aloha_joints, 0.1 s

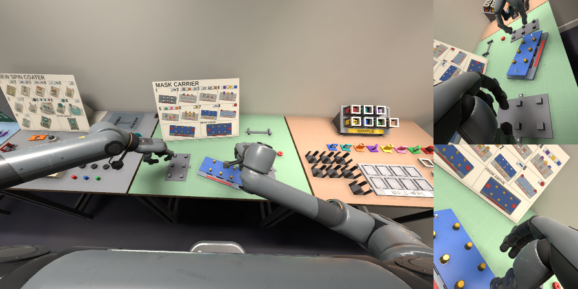R joints 18 44 -53 134 7 -88 65, 449 -86 98, 0 0 -100, 100 6 0, 42, tips 17 17 124, 26 75 125, 6 76 125, -13 40 67. L joints 16 94 -35 132 93 -37 -23, 442 239 106, 1 0 -100, -49 87 -1, 9, tips 17 -28 108, 26 -64 109, 6 -43 75, -13 -40 66. Torso joints 719. Base. Camera 126 2 617, 62 2 -78, 3 -100 0
[0.271, 1.634, -0.614, 2.306, 1.629, -0.639, -0.401, 0.09, 0.017, -0.028, 0.108, 0.026, -0.064, 0.109, 0.006, -0.043, 0.075, -0.013, -0.040, 0.066, 0.311, 0.765, -0.920, 2.341, 0.115, -1.528, 1.140, 0.44, 0.017, 0.017, 0.124, 0.026, 0.075, 0.125, 0.006, 0.076, 0.125, -0.013, 0.040, 0.067, 0.719, 0.000, 0.000, 0.000]

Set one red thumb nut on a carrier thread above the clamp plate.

[0.270, 1.635, -0.614, 2.306, 1.630, -0.639, -0.403, 0.09, 0.017, -0.029, 0.107, 0.025, -0.064, 0.109, 0.006, -0.043, 0.074, -0.013, -0.040, 0.066, 0.190, 1.020, -0.749, 2.425, 0.331, -1.249, 0.915, 0.40, 0.017, 0.018, 0.123, 0.026, 0.072, 0.125, 0.006, 0.073, 0.124, -0.013, 0.040, 0.067, 0.719, 0.000, 0.000, 0.000]
